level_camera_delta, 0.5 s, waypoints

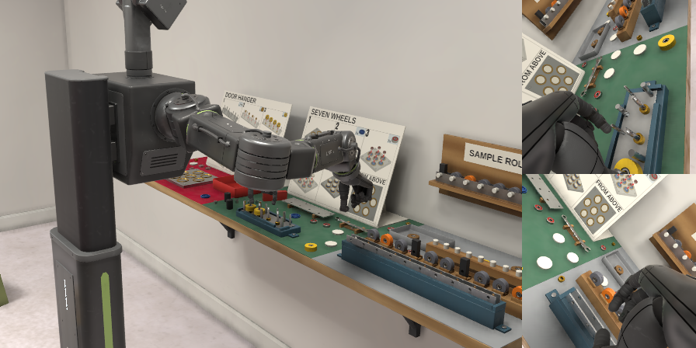R 216 486 1441, 0 100 0, 60 0 80, 12, tips 14 22 91, 14 57 92, 5 36 62, -9 34 55, -18 33 50. L 9 566 1765, 0 100 -2, -99 0 16, 33, tips 12 -8 105, 12 -71 106, 5 -36 58, -8 -34 51, -18 -33 45. Base. Camera 640, 0 27 96, 100 -1 0

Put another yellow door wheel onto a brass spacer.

R501500500500500500501t500500500i500499500m500500500r500500500l500500500 L571486395500500500502t500501500i500499500m500500504r500500503l501501503 B500499500
